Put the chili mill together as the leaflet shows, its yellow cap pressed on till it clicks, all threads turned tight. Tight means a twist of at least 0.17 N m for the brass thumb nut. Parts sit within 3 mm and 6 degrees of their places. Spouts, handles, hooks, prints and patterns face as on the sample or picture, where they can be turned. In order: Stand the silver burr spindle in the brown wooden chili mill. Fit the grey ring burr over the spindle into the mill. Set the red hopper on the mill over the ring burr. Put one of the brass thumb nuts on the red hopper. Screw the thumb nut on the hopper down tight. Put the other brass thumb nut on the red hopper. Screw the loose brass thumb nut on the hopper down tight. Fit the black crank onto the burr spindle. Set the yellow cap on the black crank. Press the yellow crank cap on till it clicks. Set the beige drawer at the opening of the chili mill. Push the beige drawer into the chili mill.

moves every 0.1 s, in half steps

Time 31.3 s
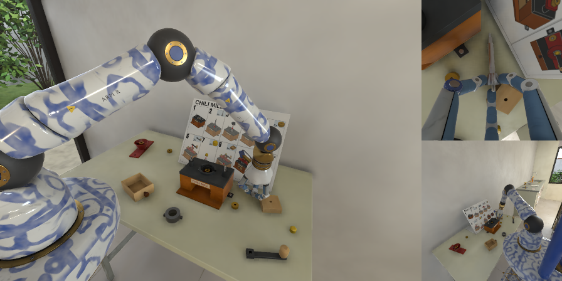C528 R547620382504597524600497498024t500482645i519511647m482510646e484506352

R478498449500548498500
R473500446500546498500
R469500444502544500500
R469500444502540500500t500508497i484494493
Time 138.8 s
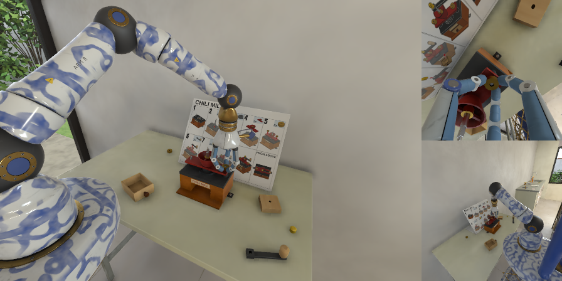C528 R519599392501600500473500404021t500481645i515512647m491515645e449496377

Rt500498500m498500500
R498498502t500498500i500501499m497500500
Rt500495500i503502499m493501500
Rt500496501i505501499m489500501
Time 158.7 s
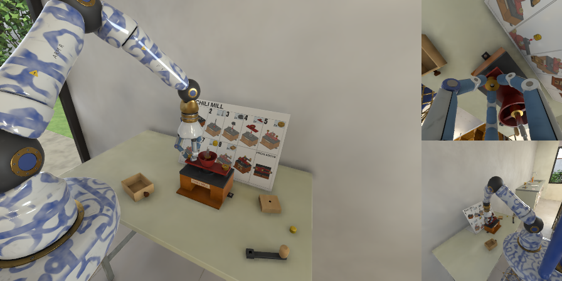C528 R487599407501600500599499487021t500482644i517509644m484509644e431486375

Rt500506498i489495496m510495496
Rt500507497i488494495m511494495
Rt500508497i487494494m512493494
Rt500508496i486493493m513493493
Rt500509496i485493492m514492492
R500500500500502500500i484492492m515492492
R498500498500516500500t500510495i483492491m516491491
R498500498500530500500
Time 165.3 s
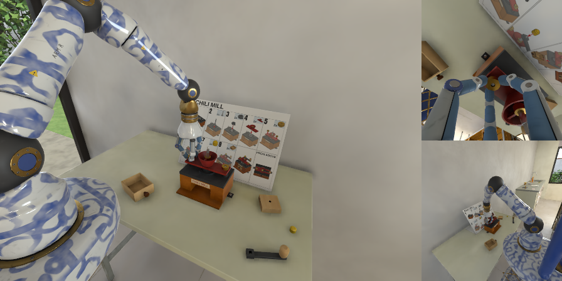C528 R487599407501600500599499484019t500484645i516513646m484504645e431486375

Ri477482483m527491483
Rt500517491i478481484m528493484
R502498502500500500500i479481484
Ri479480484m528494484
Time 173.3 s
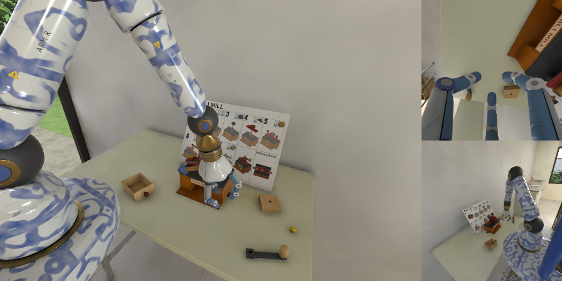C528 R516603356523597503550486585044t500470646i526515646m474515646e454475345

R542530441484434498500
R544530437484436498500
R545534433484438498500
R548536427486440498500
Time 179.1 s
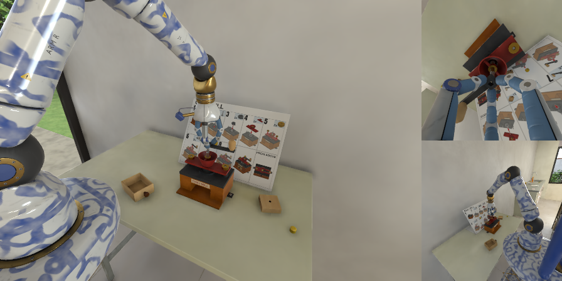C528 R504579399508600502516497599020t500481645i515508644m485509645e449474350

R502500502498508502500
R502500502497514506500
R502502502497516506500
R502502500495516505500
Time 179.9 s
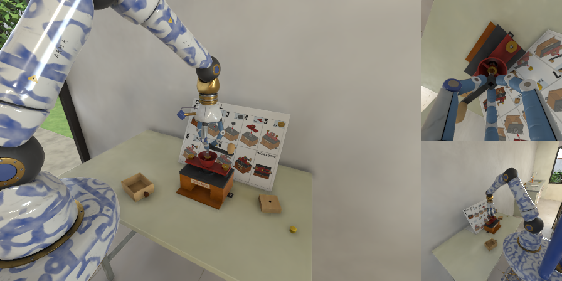C528 R504581400503600498528501596020t500481645i515508644m485509645e451477353

R498508500
R498508500
R500510500
R500510500
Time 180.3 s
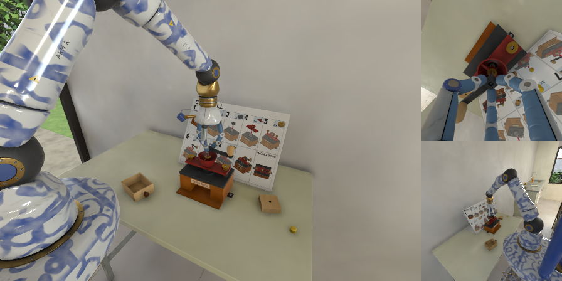C528 R504583400503600498528501596020t500481645i515508644m485509645e452477353

R500508500
R500508500
R500508500i484493492m517489489
R500510500
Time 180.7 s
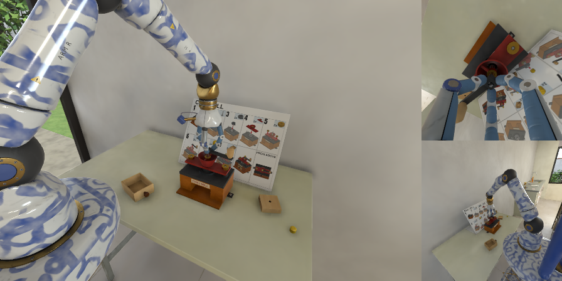C528 R504585400503600498528501596020t500481645i515508644m485508645e452478354

R500510500
R500508500
R500498500
R500498500
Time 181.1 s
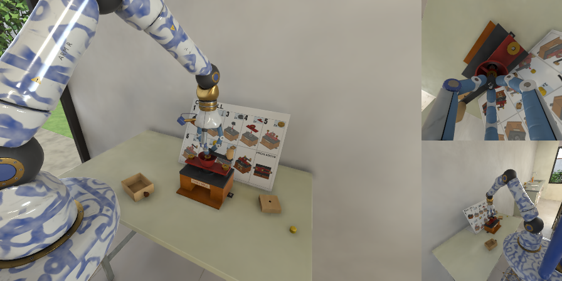C528 R504586400503600498528501596020t500481645i514509644m484508645e453478354

hold
hold
Ri486492492m518490489
hold
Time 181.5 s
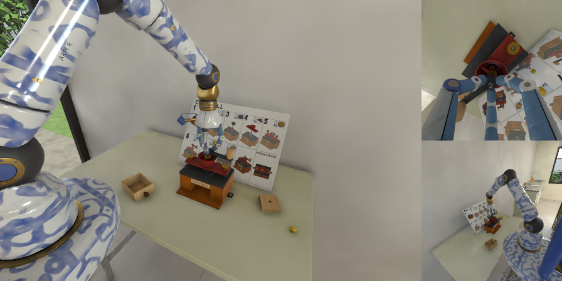C528 R504586400503600498528501596019t500481645i514509644m484508645e453478354

R500500500500496500500
R498500500500490500500
R498500500500484500500
R500500500500482500500
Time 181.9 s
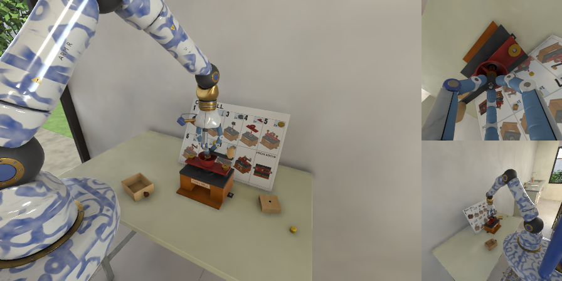C528 R504586400503600498520501598019t500481645i514509644m484508645e453478354

R502500500500486500500t500507497i493496496m510494495
R500498500500492500500t500501500i499500500m501500500
Rt500499500i501500500m499500500
Rt500498500i501501500m499501500
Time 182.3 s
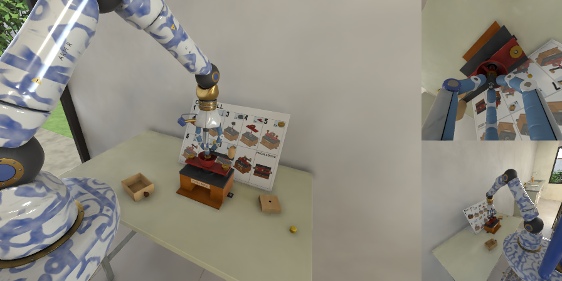C528 R504586400503600498515501599023t500479646i515509645m482509645e453478353

Rt500498500i502501500m499501500
Rt500498499i502501500m499501499
hold
Rt500499500i502501500
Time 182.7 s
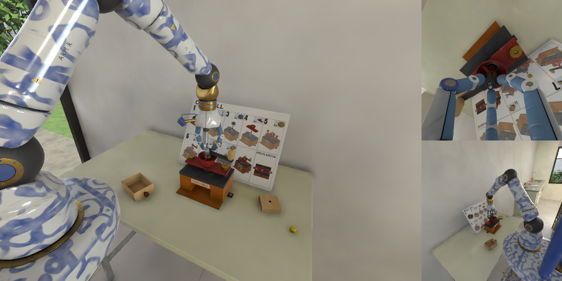C528 R504586400503600498515501599027t500477645i517510644m481510645e453478353

Rt500498501i503502501m498502501
Ri504502502m497502502
R500486500t500498501i504502502
R502468500t500499501i502501501
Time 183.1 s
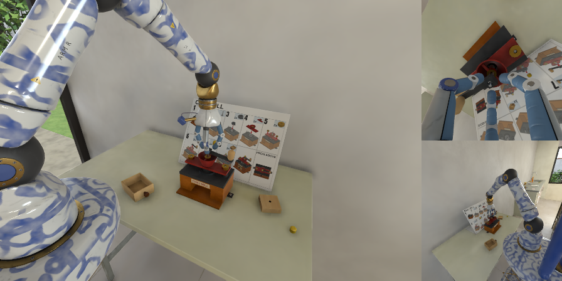C528 R504584400503600498515501599033t500475646i521512646m479512646e453477353

R510448497t500501500i498499499m502499499
R525432495t500500501i500500501m500500501
R543440477501498496500t500502499i497498499m504498499
R560458455503496490500t500500501i501500500m499501500
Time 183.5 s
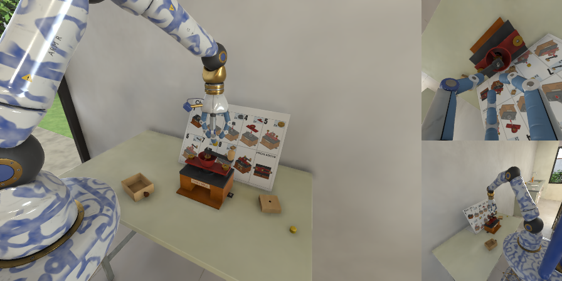C528 R511571397505600499514500599030t500476646i520512646m481511646e451475349

R557488431504496482500i501500500
R545516413507496475500m498501501
R534538408508496471500
R529550411508494471500t500500499
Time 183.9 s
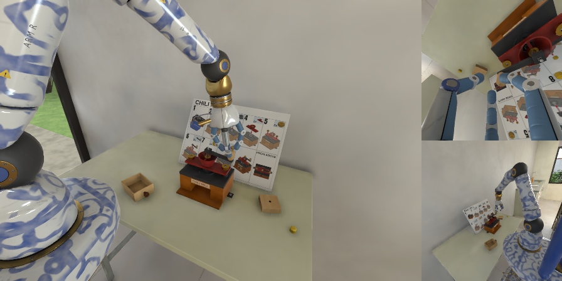C528 R521576378524597505510492599033t500476647i521512646m479512647e449470340

R538558420506494472500
R547562429505496474500
R560564443503496478500
R571566452502496484500
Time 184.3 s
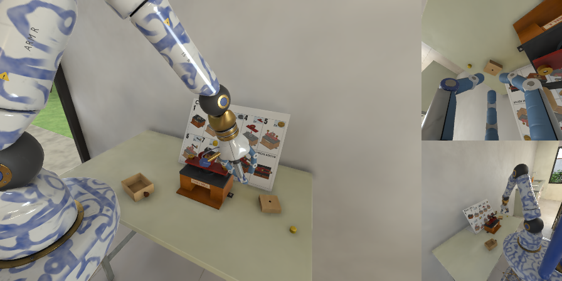C528 R534589364540591509504488599033t500476646i521512646m479512647e454472337

R579566462501496492500
R582566470499496496500
R584564474498496498500
R586562475
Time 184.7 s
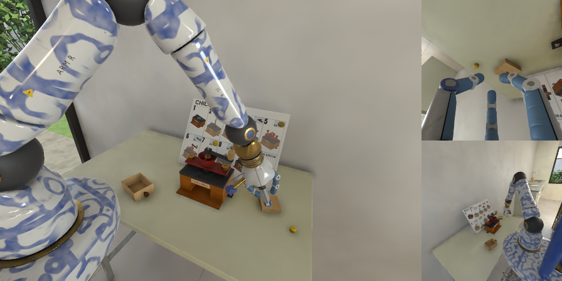C528 R552603357542590510501488599033t500476646i521512646m479512647e472483335

R584560470500498498500
R576556469
R560542475500498498500
R541528479
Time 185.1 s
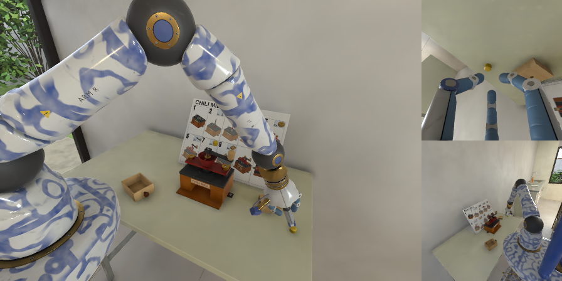C528 R567614351542590511500488599033t500476646i521512646m479512647e486497330

R522514487
R506506497500500500500
hold
hold
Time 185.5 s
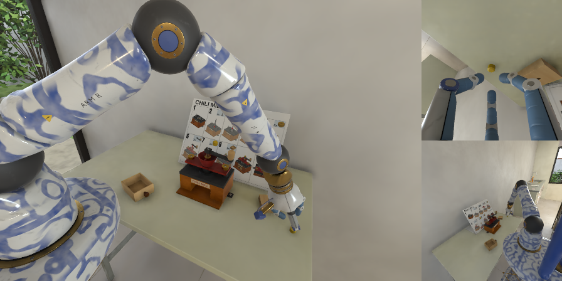C528 R568615350542590510500489599033t500476646i521512646m479512647e488499328

R510508501496500514500
R520518503493498527500
R528524506489498539500
R528526506486500547500t500502500i498499500m503498499
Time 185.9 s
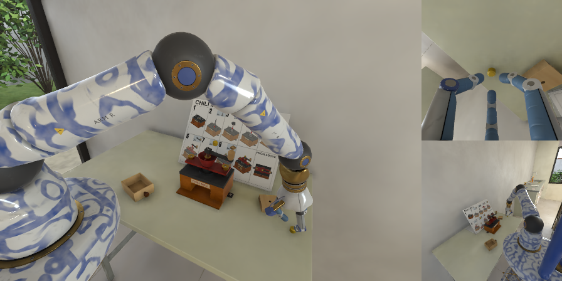C528 R572619351520598505501495600033t500476646i521512646m479512647e493509328

R522532505489500543500t500504500i496498500m505497499
R514536504492498533500t500504500m504497500
R506532501496500518500t500501500i499500500m501499500
R502526500t500504499i494497498m506497498
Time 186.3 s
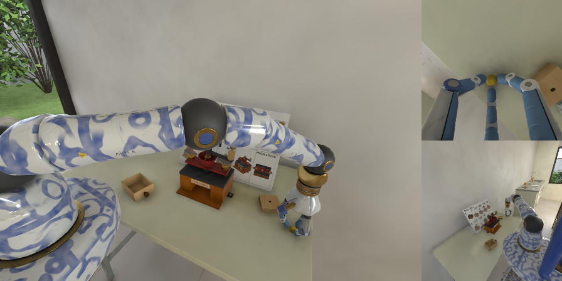C528 R573627351500600500501500600025t500479646i518510646m483510646e500534331

R502514500t500504500i496498500m504498500
R502504500
Rt500503501i498499501m502499501
Rt500499501i497498501m503498501
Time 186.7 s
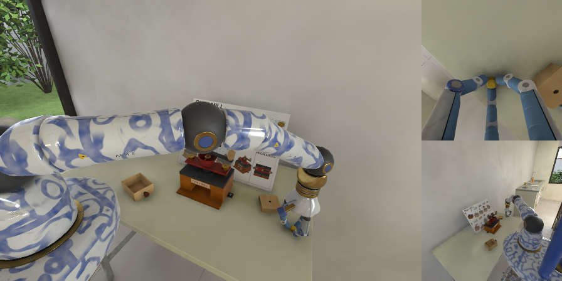C528 R574628351500600500501500600017t500483647i514508646m486508647e500535331

Rt500499500i501500500m501499500
Rt500505498i494497497m506497497
Rt500511495i488494493m511494493
Rt500514493i484491490m515492490
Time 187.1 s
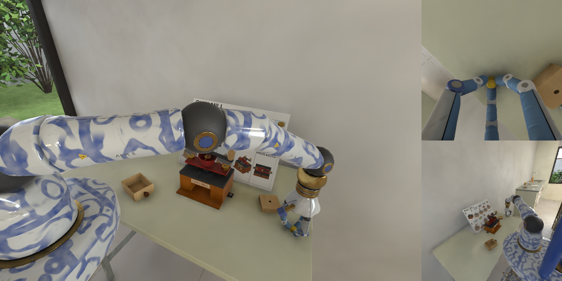C528 R574628351500600500501500600014t500484646i513508646m488507646e500535331

Ri485491491
Rt500512495m514492492
hold
hold
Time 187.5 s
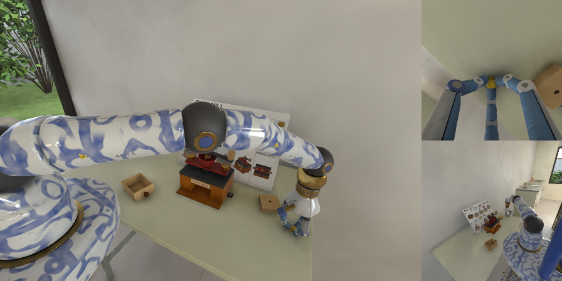C528 R574628351500600500501500600013t500485646i513508645m489506645e500535331

R500482502
R496460503500498500500
R480436512
R465420524500496500500
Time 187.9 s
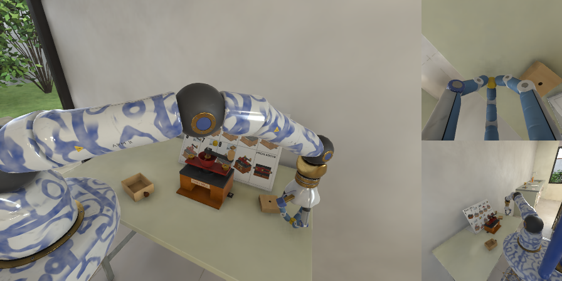C528 R571618353500600500500500600013t500485646i513508645m489506645e499527331

R445418533500494500500
R432422542500494500500
R426426545502492500500
R424432545502492502500t500512494m514494492
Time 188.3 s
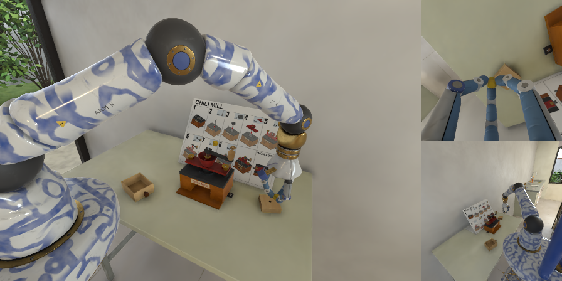C528 R556602362501600500494500600013t500485646i513508645m488506645e490504333

R422432545500492502500
R420430542500492502500
R422430541500490502500
R422430541500490502500
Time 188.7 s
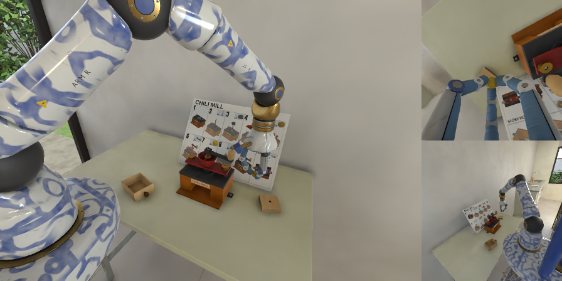C528 R539587371501600500488500599013t500485646i513508645m489506645e477488335

R420430540500490502500
R420432540500490502500
R419436548500490502500
R423448555500492502500
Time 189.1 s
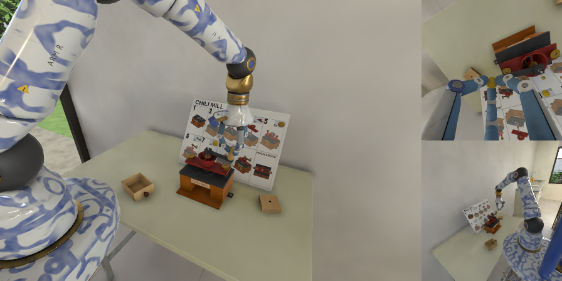C528 R522572381501600500480500598013t500485646i513508645m489506645e463476335

R423466567500494502500
R426486575500494502500
R436516573500494502500
R450542562
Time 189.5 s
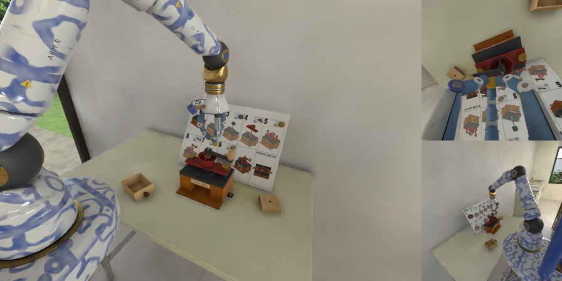C528 R507572396501600500476500597013t500485646i513508645m489506645e457474340

R471548541502498500500
R488540519
R497522506m514495493
hold
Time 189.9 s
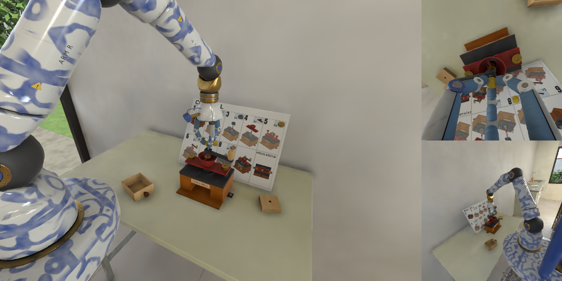C528 R504579400501600500476500597013t500485646i513508645m489507645e458477344

hold
hold
R502500498498500502500
R502500498493500505500
R502504498491500505500
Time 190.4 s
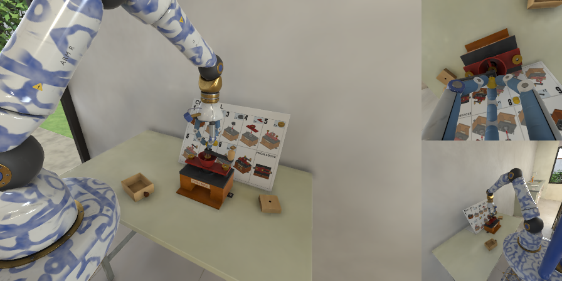C528 R504579400499600498476501597013t500485646i513508646m489507645e459477345

R500508500
R500510500
R500510500
R500510500
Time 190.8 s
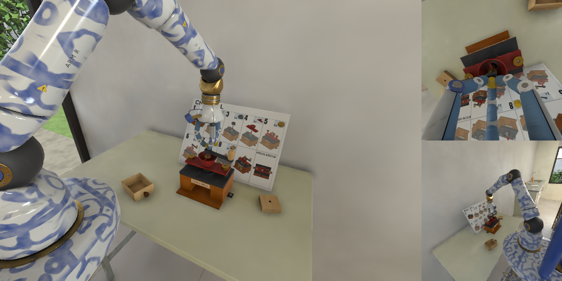C528 R504581400498600496476503597013t500485646i513508646m489507645e461479346

R500508500
R500508500
R500510500
R500510500
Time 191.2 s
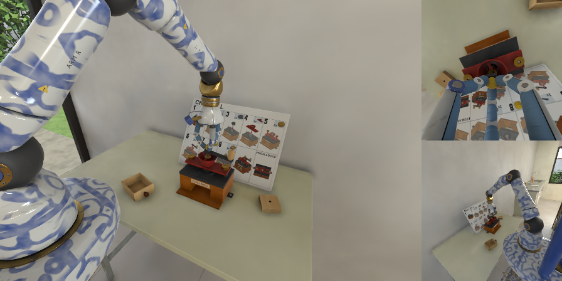C528 R504583400498600496476503597013t500485646i513508645m489507645e461479347

R500498500
hold
hold
hold
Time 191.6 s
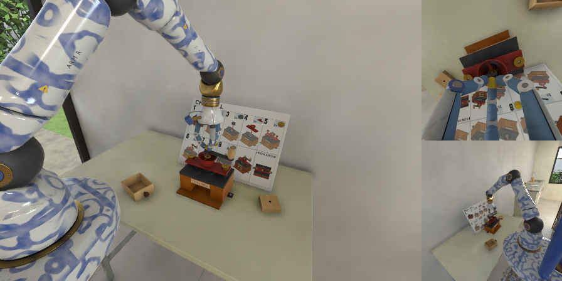C528 R504583400498600496476503597014t500485646i514508646m488508646e461479347

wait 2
Rt500506497i492495496m507497496
R500498500t500501500i499500500m501500500
Rt500499500i501500500m499500500
R500498500t500498500i501501500m499501500
Rt500498499i501501499m498501499
Rt500498499i502501499
Rt500496500i504502500m495503500
Rt500496501m495503501
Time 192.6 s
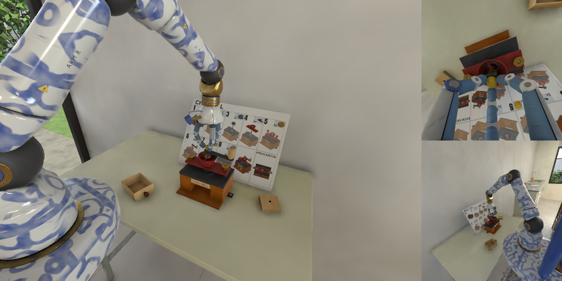C528 R504583400498600496476503597021t500481646i516510646m485509645e461479347

Rm495502501
hold
Rt500499500
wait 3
R500496498502500500500
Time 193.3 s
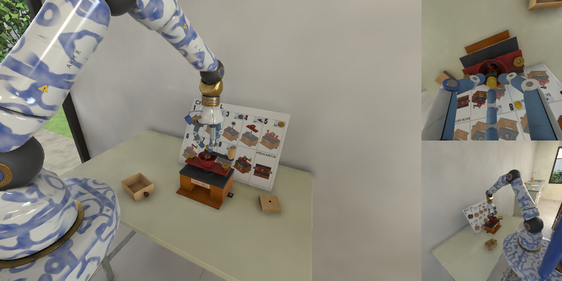C528 R504582400498600496476503597028t500477646i519511646m481511646e461479347

R500492498
R500488498504500499500
R498488500504500499500
R498488500504500499500
